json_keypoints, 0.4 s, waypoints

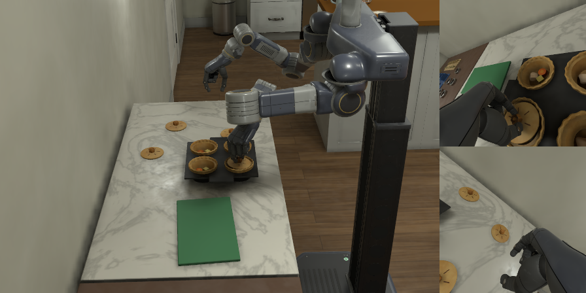R 464 -315 153, 0 0 -100, 100 0 0, 21, tips 15 21 125, 16 72 125, 6 43 74, -10 40 66, -21 39 60. L 385 75 70, -1 0 -100, -70 -71 0, 6, tips 15 -31 124, 16 -59 126, 6 -44 67, -10 -41 59, -22 -40 53. Base. Camera 408 1669 1021, 2 -87 -49, -100 -1 -3
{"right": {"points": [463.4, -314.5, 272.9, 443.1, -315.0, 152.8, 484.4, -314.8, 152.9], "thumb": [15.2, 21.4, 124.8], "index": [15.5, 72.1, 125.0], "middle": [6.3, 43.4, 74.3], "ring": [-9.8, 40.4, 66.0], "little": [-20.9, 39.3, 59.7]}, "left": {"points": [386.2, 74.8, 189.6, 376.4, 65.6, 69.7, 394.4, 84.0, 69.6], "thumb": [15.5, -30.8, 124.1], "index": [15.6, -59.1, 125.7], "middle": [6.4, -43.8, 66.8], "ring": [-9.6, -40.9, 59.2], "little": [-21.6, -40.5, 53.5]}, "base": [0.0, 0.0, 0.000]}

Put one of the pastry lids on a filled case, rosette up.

{"right": {"points": [463.0, -313.6, 273.0, 443.1, -314.5, 152.9, 484.0, -314.3, 153.1], "thumb": [15.4, 21.4, 124.9], "index": [15.4, 72.3, 125.0], "middle": [6.6, 43.5, 73.8], "ring": [-9.9, 40.7, 65.0], "little": [-21.2, 39.5, 59.6]}, "left": {"points": [386.0, 74.8, 187.6, 375.6, 64.7, 67.7, 395.2, 84.8, 67.6], "thumb": [15.4, -28.8, 124.4], "index": [15.7, -61.7, 126.2], "middle": [6.3, -43.7, 67.4], "ring": [-9.7, -40.6, 59.4], "little": [-21.3, -40.5, 53.3]}, "base": [0.4, -0.2, 0.000]}
